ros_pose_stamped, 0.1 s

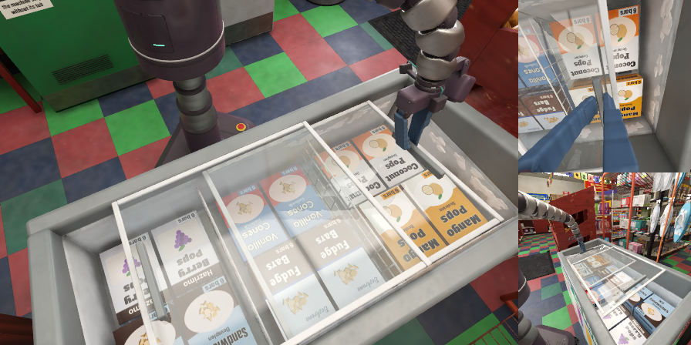R 152 753 794, 16 16 -97, -71 71 0, 16. Camera 769 516 1540, -47 -15 -87, -30 95 0
pose: {position: {x: 0.1522, y: 0.7533, z: 0.7939}, orientation: {x: -0.380, y: 0.918, z: 0.044, w: 0.107}}
gripper: {position: 0.0156}

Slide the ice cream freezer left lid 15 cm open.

pose: {position: {x: 0.1508, y: 0.7539, z: 0.7942}, orientation: {x: -0.380, y: 0.917, z: 0.042, w: 0.112}}
gripper: {position: 0.0386}
